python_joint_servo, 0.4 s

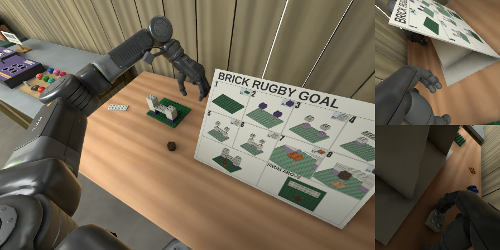R joints 81 32 -67 55 105 -81 -74, 609 -190 20, 0 -1 -100, -2 100 -1, 74, tips 15 4 125, 24 92 126, 6 92 125, -10 40 66, -21 39 59. L joints 88 50 -65 77 112 -85 -60, 549 259 132, 0 0 -100, -7 100 0, 49, tips 15 -15 124, 23 -79 125, 6 -79 125, -10 -40 66, -21 -39 59. Torso joints 183. Base. Camera 149 40 501, 55 35 -76, 46 -88 -8
right.servo_j([1.421, 0.552, -1.164, 0.965, 1.826, -1.407, -1.283])
right.gripper.move(0.074)
right.move_thumb(0.015, 0.004, 0.125)
right.move_index(0.024, 0.092, 0.126)
right.move_middle(0.006, 0.092, 0.125)
right.move_ring(-0.010, 0.040, 0.066)
right.move_little(-0.021, 0.039, 0.059)
left.servo_j([1.540, 0.880, -1.142, 1.341, 1.949, -1.490, -1.044])
left.gripper.move(0.049)
left.move_thumb(0.015, -0.015, 0.124)
left.move_index(0.023, -0.079, 0.125)
left.move_middle(0.006, -0.079, 0.125)
left.move_ring(-0.010, -0.040, 0.066)
left.move_little(-0.021, -0.039, 0.059)
torso.move(0.183)
base.move(0.000, 0.000, 0.000)

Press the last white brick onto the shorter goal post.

right.servo_j([1.417, 0.551, -1.163, 0.963, 1.826, -1.405, -1.286])
right.move_thumb(0.015, 0.003, 0.124)
right.move_index(0.023, 0.091, 0.126)
right.move_middle(0.006, 0.089, 0.125)
right.move_ring(-0.010, 0.040, 0.067)
right.move_little(-0.021, 0.039, 0.060)
left.move_index(0.023, -0.078, 0.125)
